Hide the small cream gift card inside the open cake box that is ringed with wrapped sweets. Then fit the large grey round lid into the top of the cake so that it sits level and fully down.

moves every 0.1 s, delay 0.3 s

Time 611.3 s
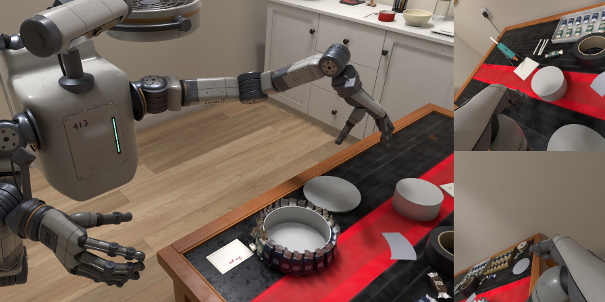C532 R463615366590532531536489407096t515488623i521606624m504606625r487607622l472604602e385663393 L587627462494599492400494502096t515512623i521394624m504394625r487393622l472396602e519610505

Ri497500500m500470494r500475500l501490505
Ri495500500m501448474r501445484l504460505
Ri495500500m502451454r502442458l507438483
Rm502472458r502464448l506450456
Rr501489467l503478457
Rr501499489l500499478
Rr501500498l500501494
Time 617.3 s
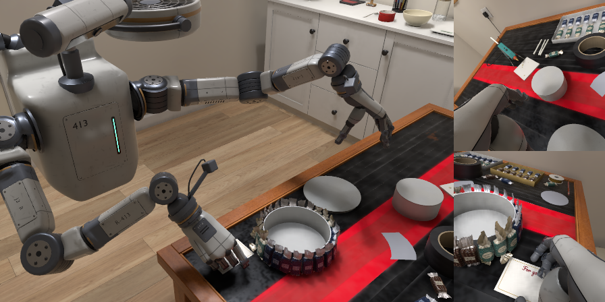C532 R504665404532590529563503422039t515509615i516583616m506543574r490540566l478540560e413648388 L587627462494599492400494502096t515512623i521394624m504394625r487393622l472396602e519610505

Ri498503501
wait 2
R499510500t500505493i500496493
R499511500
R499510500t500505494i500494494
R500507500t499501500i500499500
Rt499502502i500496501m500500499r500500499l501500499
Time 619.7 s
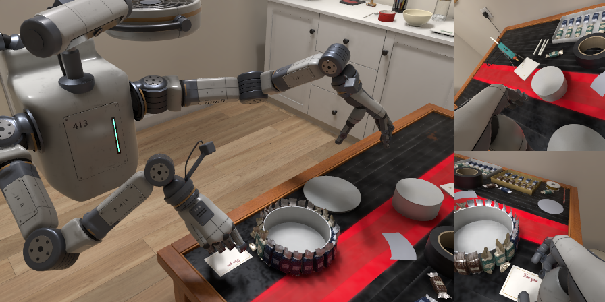C532 R503652404531591529563503422030t516516610i516577609m506544568r490541560l479541555e417642386 L587626462494599492400494502096t515512623i521394624m504394625r487393622l472396602e519610505

Rl500500501
R500501500t499494506i498508508
R500505500500501500500t499491508i499507507
R499512499501502501500i499506506
R498517499501502501500
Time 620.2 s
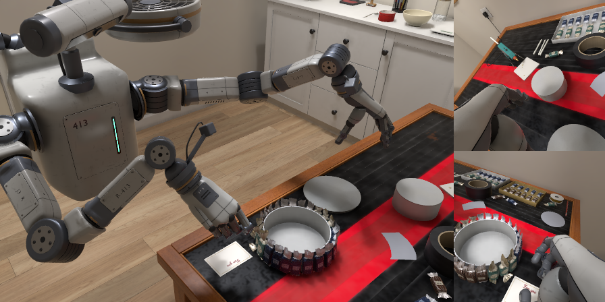C532 R505644404530591528568500426027t516518607i517575607m506544574r491540566l479539560e420636385 L587627462494599492400494502096t515512623i521394624m504394625r487393622l472396602e519610505

R498519499501503500500
R498519500501503500500
R498516499501502501500
R499512499501502501500
R500508499
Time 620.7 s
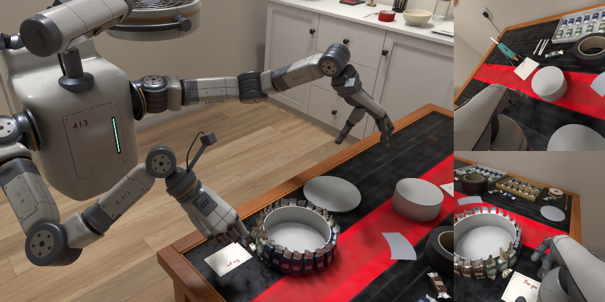C532 R505650404531591528565502424040t515509615i515584616m506544574r491540566l479539560e418640386 L587627462494599492400494502096t515512623i521394624m504394625r487393622l472396602e519610505

hold
R499501500
hold
R500500500
R500502499
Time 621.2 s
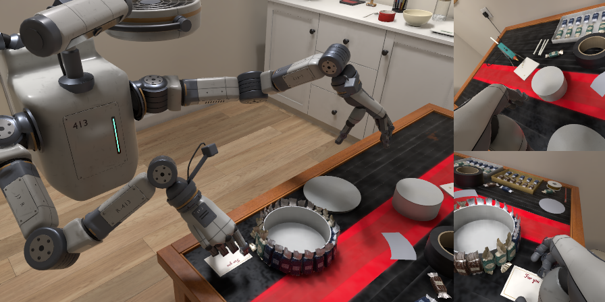C532 R504656404531591529563503422040t515509615i515584616m506544574r491540566l479539560e417643387 L587627462494599492400494502096t515512623i521394624m504394625r487393622l472396602e519610505

R498510497500501499500
R497517495
R498517497
R499513498
hold
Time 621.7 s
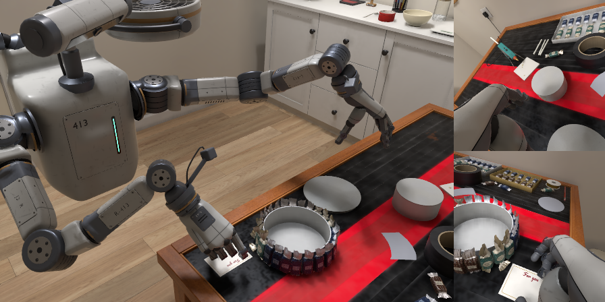C532 R504659403532591528562503422040t515509615i515584616m506544574r491540566l479539560e416644387 L587627462494599492400494502096t515512623i521394624m504394625r487393622l472396602e519610505

R500502500
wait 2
R500500500
R500503500
R500506500
R500507500
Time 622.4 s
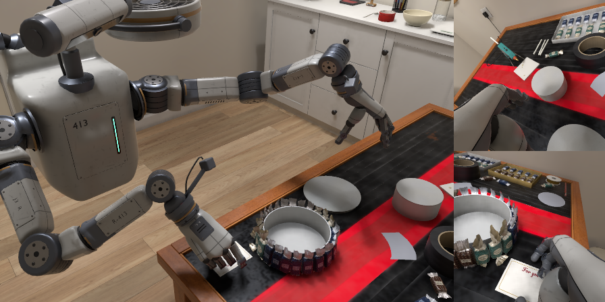C532 R503663402532591528562503422040t515509615i515584616m506544574r491540566l479539560e413647387 L587627462494599492400494502096t515512623i521394624m504394625r487393622l472396602e519610505

R500507500
R500507500
R500507500
R500507500i500501501
hold
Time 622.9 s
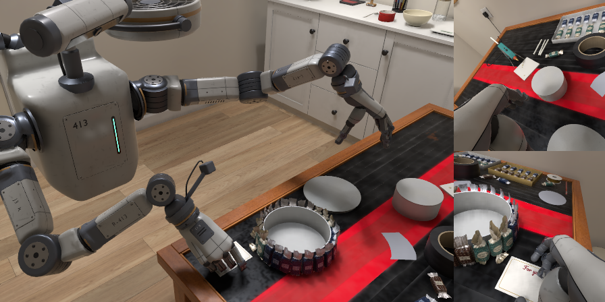C532 R503665402532590528562502422040t515509615i515583616m506544574r491540566l479539560e412648388 L587627462494599492400494502096t515512623i521394624m504394625r487393622l472396602e519610505

R500507500501501502500t499501501i499502501
hold
hold
R499508500t500505495i500496493
R499509500t501506493
R500509500t500506493i500495494
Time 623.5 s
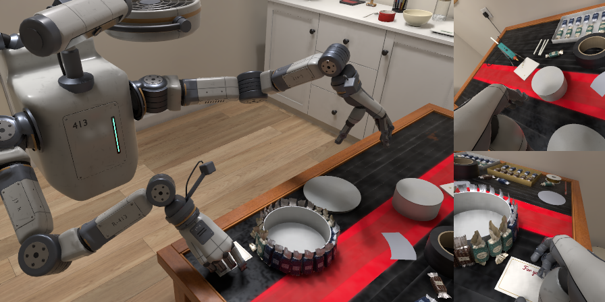C532 R503666402533590528562502421040t515509615i516583616m506544574r491540566l479539560e412648388 L586626462494599492400495502096t515512623i521394624m504394625r487393622l472396602e519610505

R500506499500500500500t499503497i500499499
R500505499t498502502i500496501m500500499r500500499l500501499
R500505499m500500497r500500497l500500498
R500506499l501500497
Rm500500497r500500497l501500497
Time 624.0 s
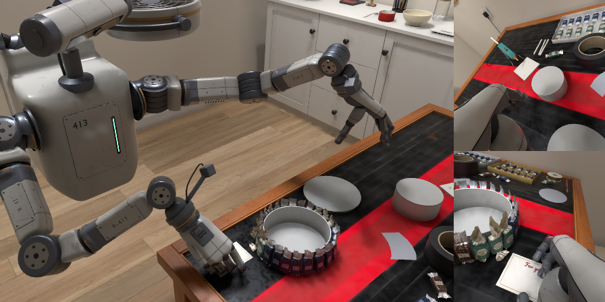C532 R503667402532590528562502422034t517513609i516581608m506544574r491540566l479539560e412649388 L587626462494599492400495502096t515512623i521394624m504394625r487393622l472396602e519610505

Rm500500497
hold
Rr499501499l500501499
hold
hold
R499501500
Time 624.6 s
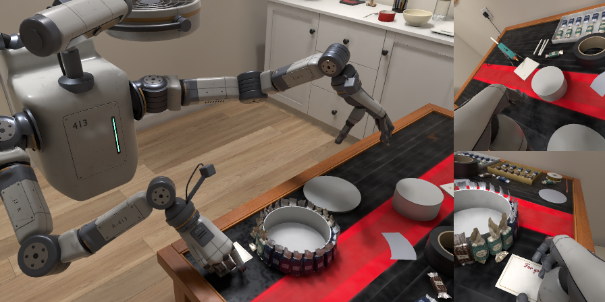C532 R503667402532590529562503422035t517512610i515579609m506544569r490541561l479540555e412649388 L587626462494599492400495502096t515512623i521394624m504394625r487393622l472396602e519610505

R498493500
R498481500r500500499
R498471500t500503499
R498464501
R499460500499499500500
R505459502498495499500
R512463504496490498500e515475496
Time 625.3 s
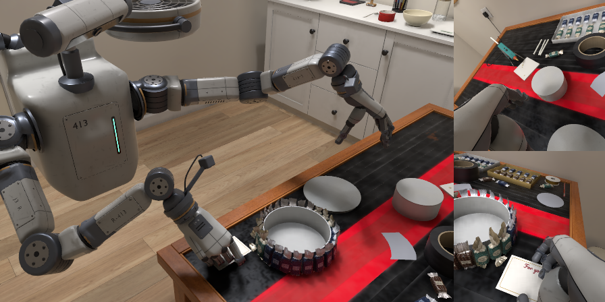C532 R503660402532590529562503421034t515513611i515579610m506544569r490541561l479540555e414646387 L587626462494599492400494502096t515512623i521394624m504394625r487393622l472396602e519610505

R518476505493487497500e512479497
R522486506492485496500
R523494507492484496500
R523498507492484496500
R525500507492484496500
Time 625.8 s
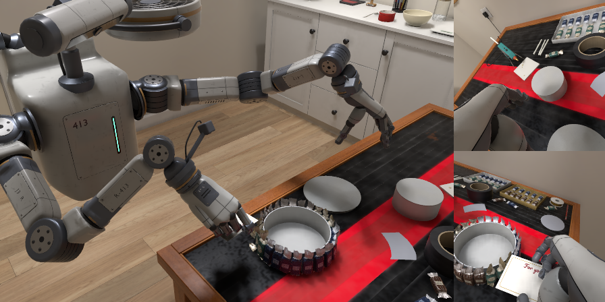C532 R506642403531591527569498428034t515513611i515579610m506544569r490541561l479540555e421635385 L587627462494599492400494502096t515512623i521394624m504394625r487393622l472396602e519610505

R527501507492484496500e509488503
R531502510492484496500e512480503
R536503511493484496500e515475506
R540504512494487497500t501503500e520473514
R539504511496491497500e524472520
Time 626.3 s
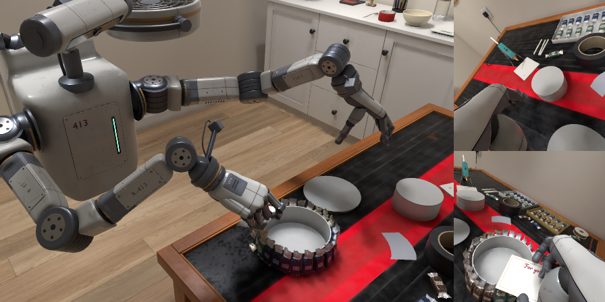C532 R520640407529593522588483456034t515513611i515579610m506544569r490541561l479540555e426629387 L587627462494599492400494502096t515512623i521394624m504394625r487393622l472396602e519610505

R531504509498495498500e520476520
R521503505499498499500e514484517
R511501502e507492510
hold
hold
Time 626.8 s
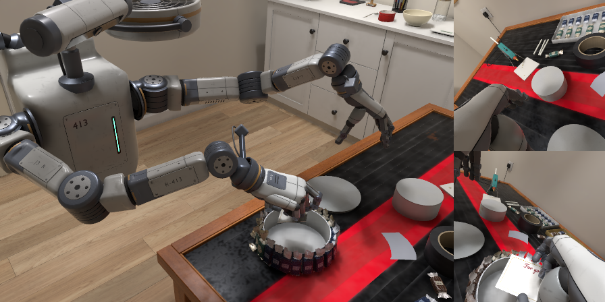C532 R539642412529594519594475478034t516513611i515579610m506544569r490541561l479540555e437615395 L587627462494599492400494502096t515512623i521394624m504394625r487393622l472396602e519610505

R500501500
R500503500
R499512501500500501500e500501499
R499521501500500502500e500503500
R499528500500500502500e501503500
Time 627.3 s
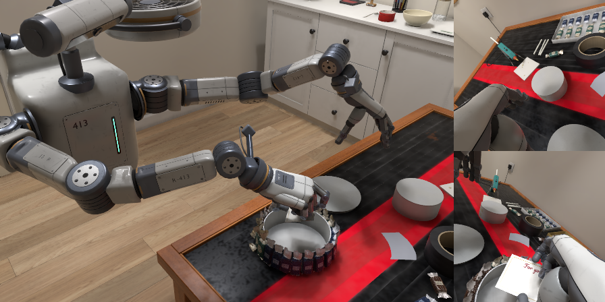C532 R542642413529594519594475478034t516513611i515579610m506544569r490541561l479540555e439613398 L587627462494599492400494502096t515512623i521394624m504394625r487393622l472396602e519610505

R500531500e498506500
R500528499
R500522500
R500517501
R500512500
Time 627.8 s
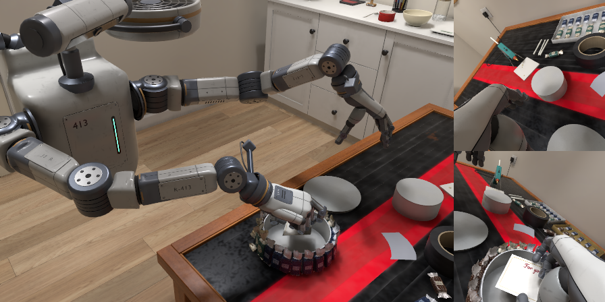C532 R542654413527594519595477478034t516513611i515579610m506544569r490541561l479540555e439615398 L587627462494599492400494502096t515512623i521394624m504394625r487393622l472396602e519610505

R500506500
hold
hold
Rt500502500i500499500
R500499500t499500500i500499500
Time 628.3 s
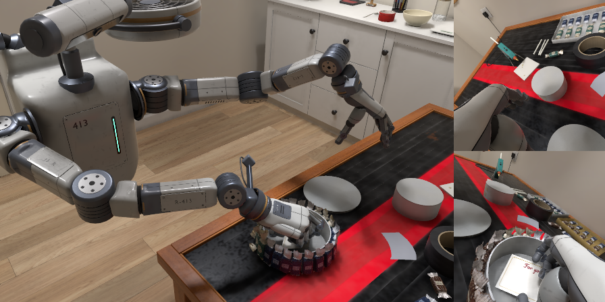C532 R542662413527594519595477478034t516513611i515579610m506544569r490541561l479540555e438619399 L587627462494599492400494502096t515512623i521394624m504394625r487393622l472396602e519610505

R500497500t500498503i500502503
R500495500t500495507i500501505
R500486500t501493510i500509513m500500501r500500501l500500501 L499502498
R500475500t501495509i500506511m500500503r500500502l500500502 L498504496
R499463501t500498505m500500504r500500504e499474495 L496507495500499500500
R498456504t499500502i500502502m500500504r500499503l500500502e501468496 L495510493
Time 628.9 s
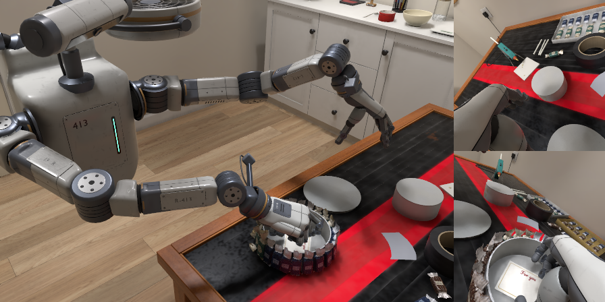C532 R542660413527594519595477478039t516509616i515582615m506544569r490541561l479540555e438619398 L587627462494599492400494502096t515512623i521394624m504394625r487393622l472396602e519610505

R495456512499499500500r500500502 L494516491500498500500
R491463521498497499500t499498500r500500502l500500501e497474496 L493521489500498500500
R486476531496494499500e495476495 L494521491500498500500
R482490540494490498500l500499501e495483495 L495518493500498500500
R481501545493487497500 L497515496
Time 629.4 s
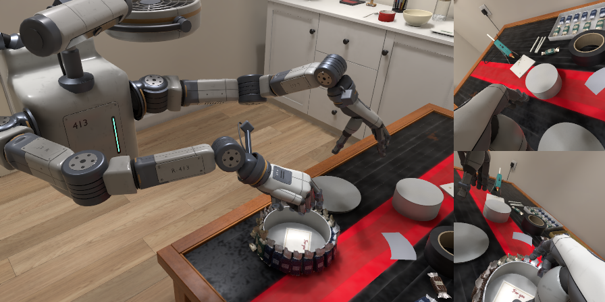C532 R540639417527594518595476479046t515506624i515590625m506543574r490540565l478540558e438607397 L584633458495600492400495499096t515512623i521394624m504394625r487393622l472396602e519612506

R481506544493486497500 L497514497500499500500
R483510539493486497500l501500501 L498512498
R484512536493486496500 L499512498500499500500
R487513529494487496500 L499511499
R490514522495488497500 L499510499500499500500
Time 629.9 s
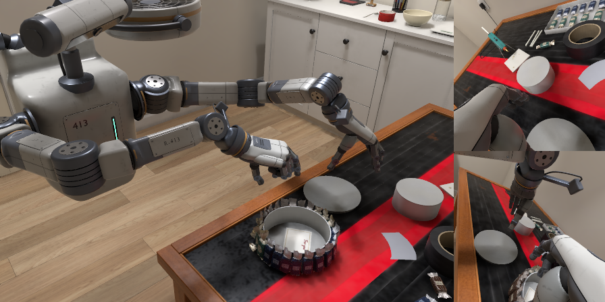C532 R532636436529595513596471500049t515504623i515590625m506544574r490540566l478539559e436599394 L582641455495600492400495497096t515512623i521394624m504394625r487393622l472396602e519615508

R494511514496491497500 L499507499
R496507509497494498500 L500504500500499500500
R498504505 L500502500
R499501501500499500500
R500500499
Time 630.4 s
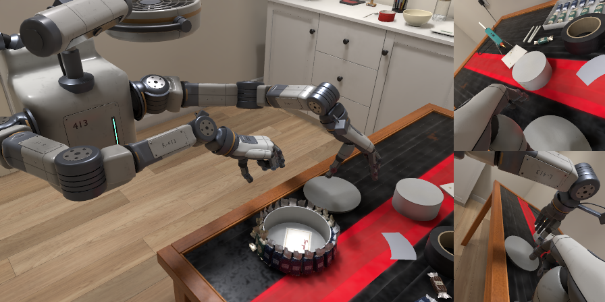C532 R526643450533594510591466524049t515504623i515590625m506544574r490540566l479539560e436602394 L582646454495600492400495495096t515512623i521394624m504394625r487393622l472396602e518617508

hold
Rt508493501i506504501m499496500r500497502l501498501
Rt509491501i506510499m499500505r499501507l500501506
Rt509485499i506513498m499502507r499501507l499501506
Rt509482495i504513497m500503507r499502507l499501506
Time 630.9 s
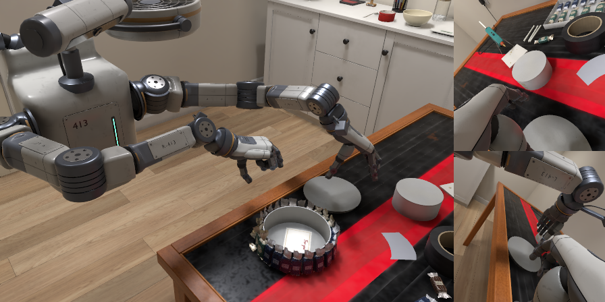C532 R525644451533594510590466527049t515503623i515590625m506543574r490540566l479539560e436603394 L582647454496600491400495495096t515512623i521394624m504394625r487393622l472396602e518617509

Rt510480492i503513496m500503507r499502507l499501506
Rt510482490i502513495m500504507r499503507l499502506
Rt509487492i501512495m500504507r500503507l499502506
Rt511493494i501512494m500505507r500504507l499503506
Rt510496495i501511493m500505507r500504507l500503506
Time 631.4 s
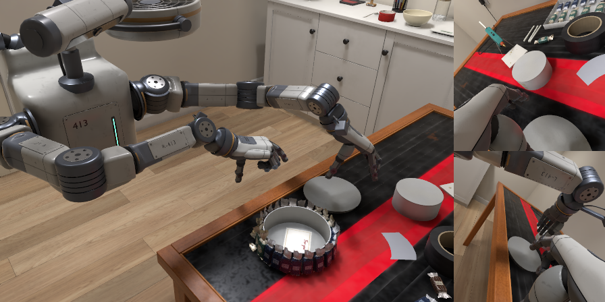C532 R525644451533594510590466527086t532477618i524610621m505545584r489541578l478540569e436603394 L582647454496600491400495495096t515512623i521394624m504394625r487393622l472396602e518617508

Rt511495494i501509494m499506507r500505507l500504506
Rt512496493i501509493m500506507r500505507l500504506
Rt512498494i501509492m500507506r500506507l500505506
Rt511498494i501508493m500507506r500506506l500505505
Rt511500495i501509492m500508506r500507506l500506505 Lt514507497m500491498
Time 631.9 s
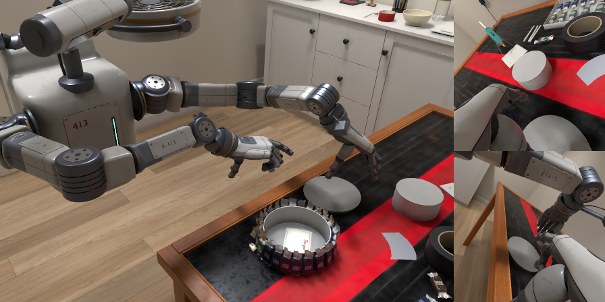C532 R525644451533594510590466527096t550471611i525628611m505553596r488548589l477545579e436603394 L582647454496600491400495495096t515512623i521394624m504394625r487393622l472396602e518617508

Rt512500494i501508492m500508506r500507506l499506505 Lt513517493m500487497
Rt511499492m500509505r499508505l499506505 Lt510519491m500487496
Rt511496489i500504495m500509505r499508505l499507504 Lt508513492m500487495
Rt510496489i500504495m500509504r499509505l499507504 Lt511508494m500490496
Rt508500493i500504495m500510504r500509504l499508503 Lt511507494m500492497
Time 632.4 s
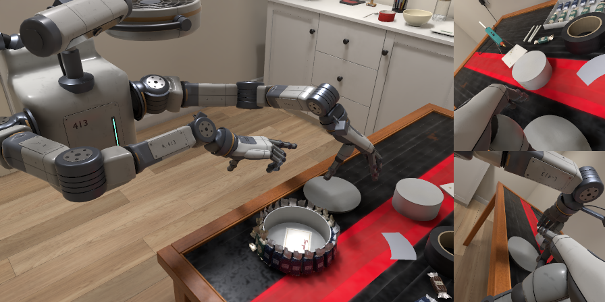C532 R525644451533594510590466527096t570476605i527642599m505566606r488558600l476554588e436603394 L582647454496600491400495495096t527523619i521394624m504383623r487393622l472396602e518617508

Rt507502495m500510503r500510504l499508503 Lt510503496m500495498
Rt507502495m500511503r500510503l499508503 Lt513502495m500496499
Rt506502495m500511502r499510503l499508502 Lt514501495m500496499
Rt507502494m500511501r499511502l499509502 Lt513500495m500496499
Rt507502494m499511501r499511501l499509501 Lt513499495m500496499
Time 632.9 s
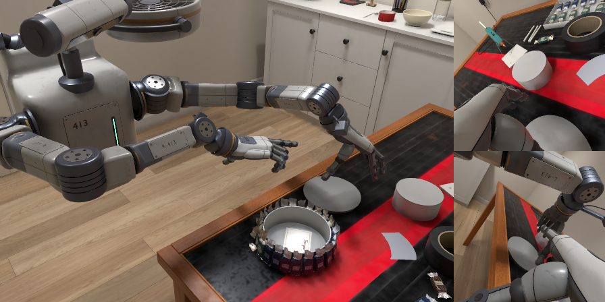C532 R525644451533594510590466527096t584473591i527646594m505581613r487573607l474566594e436603394 L582647454496600491400495495096t543532611i521394624m504369618r487393622l472396602e518617508

Rm499511500r499511501l498509501 Lt512500495
Rt507503492m500508501r499511500l498509500 Lt510499495
Rt506501492m500495504r501495503l500496503 Lt512500492
Rt507502491m500496504r502496504l502497503 Lt511502491
Rt505502494m500507501r501501502l503497502 Lt508500494
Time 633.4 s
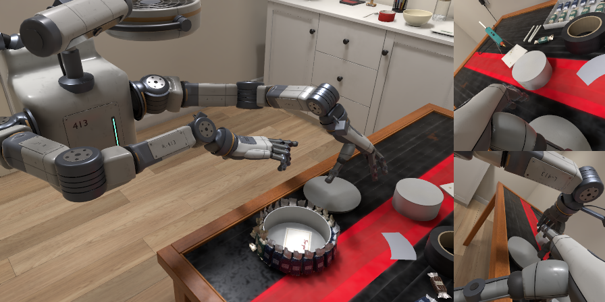C532 R525644451533594510590466527096t595478584i527646594m504599615r486591610l472580597e436603394 L582647454496600491400495495096t566527606i521394624m504363616r487393622l472396602e518617508

Rt506503492m500512499r499512499l501506500 Lt509499494
Rt507504490m500510499r498512499l498510499 Lt510498493
Rt506504490m500506500r498512498l497509499 Lt509499492
Rt506505490m500504501r499512498l496509499 Lt508502490
Rt505504491m500504501r499512497l497509498
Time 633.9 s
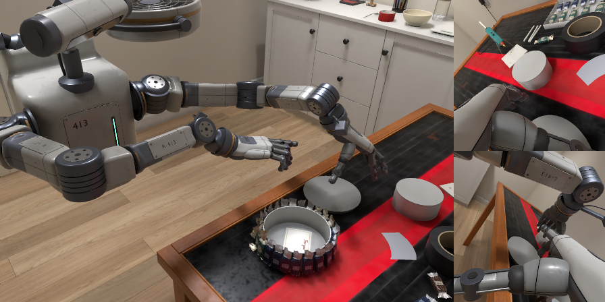C532 R525644451533594510590466527096t605482571i527646594m504606618r487597613l474582600e436603394 L582647454496600491400495495096t582524596i521394624m504363616r487393622l472396602e518617508

Rm500504501r500509498l497510497
Rt503503493m500504501r500506499l498510497
Rt504504491m500504500r500505500l498508497 Lt500501499
Rt503504492m500504500r499504500l498506498
Rt503503492m500504500r499504499l498505499
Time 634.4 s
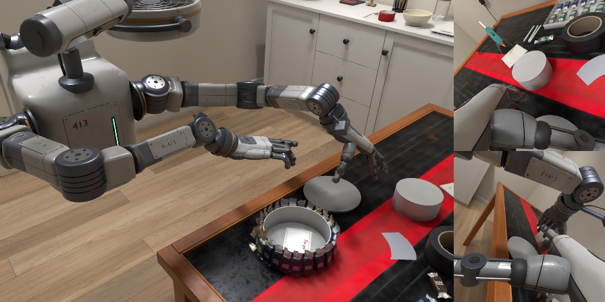C532 R525644451533594510590466527096t614488556i527646594m504614619r485614610l468598597e436603394 L582647454496600491400495495096t592524586i521394624m504363616r487393622l472396602e518617508

R500501500t503504491m500504500r500505499l499504499
R501507500t502503492m500504500l499504499 L500503500
R501515501500500499500t502504488m500504500r500504499l499504499e501519499 L500506500
R502523501t502504490m500504500r500504499l499504499e499529499 L499509500499499500500
R502528500501499498500m500504499l499504498e500531501 L499511499
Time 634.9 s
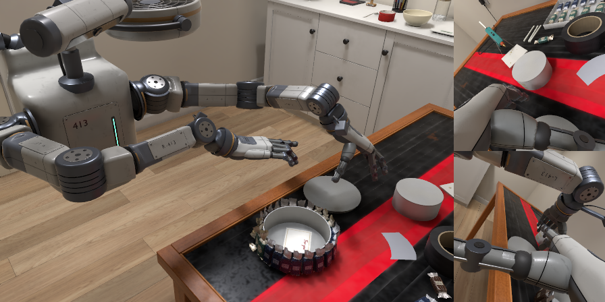C532 R525644451533594510590466527096t619495545i527646594m504620619r484621609l466607594e436603394 L582647454496600491400495495096t592524585i521394624m504363616r487393622l472396602e518617508

R503531500m500504499r499504499l499504498e498533502 L499513499500498501500
R503530500500500499500m500504499r499503499l499504498e498530504 L499513499
R502528500500500499500m500504499r499504499l499503498e499524505 L499514500500499500500
R502524500m500504499r500504499l499503498e497523505 L499512500
R502520500m500504499r500504498l499503498e496522505 L499511500
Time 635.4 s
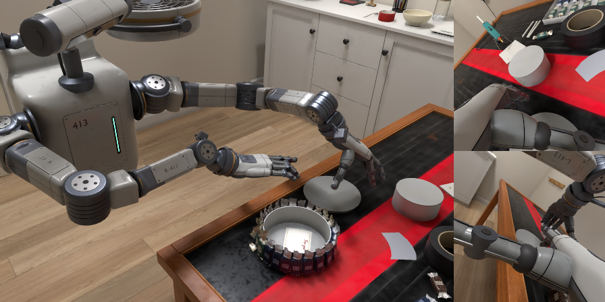C532 R526656452535593511589464528096t622502532i527646594m504627618r484628608l465614592e436617395 L581652454495599491400495493096t592524585i521394624m504363616r487393622l472396602e518618509

R501516500m500504499r500504498l499503498e497518505 L499510500
R500512500m500504499r500504498l499503498e498511503 L499508500
R501508500m500504499r500504498l499503497e499505502 L499505499
R501504500m500503499r500504497l499503497e500502501
Rm500501499r500504497e499501500 L500501500
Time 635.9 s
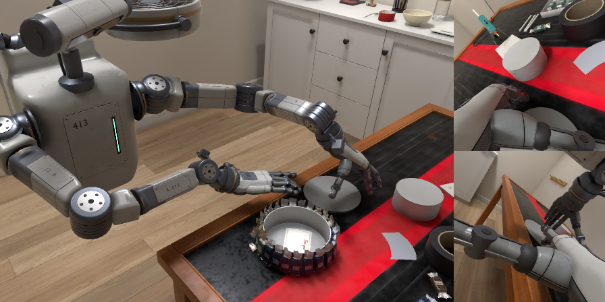C532 R527669452535593511589463528096t622502532i527646594m504635616r483635605l463620588e435629397 L581659454495599491400495492096t592524585i521394624m504363616r487393622l472396602e517620510

Rr499504497
Rr499503497
R500501500r499503497
R502504501 L499502501
R504507501 L497505503
